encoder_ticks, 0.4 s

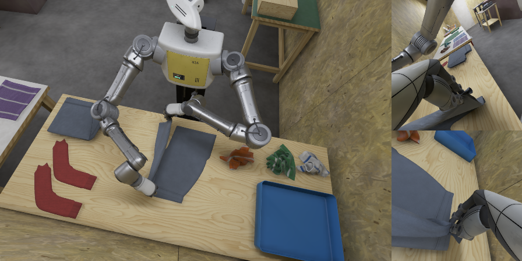R joints 60 33 -52 82 73 -67 -18, 721 -68 114, -1 -11 -99, 34 93 -10, 1, tips 17 41 135, 26 57 136, 6 58 136, -11 54 133. L joints 75 42 -77 139 -131 47 -136, 305 -61 189, 0 -21 -98, -18 96 -21, 0, tips 16 -38 135, 25 -53 136, 7 -54 136, -11 -51 132. Torso joints 757. Base. Camera 823 118 1150, -43 -1 -90, -18 98 8
2727,2418,1453,2985,2884,1287,1838,1,17,41,135,26,57,136,6,58,136,-11,54,133,2896,2524,1170,3627,556,2588,504,0,16,-38,135,25,-53,136,7,-54,136,-11,-51,132,757,0,0,2048

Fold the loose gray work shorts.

2734,2402,1444,2979,2869,1288,1851,0,24,88,108,19,32,122,5,41,127,-11,52,132,2876,2587,1158,3653,547,2545,480,0,23,-86,109,18,-28,121,5,-39,128,-11,-51,132,757,0,0,2048
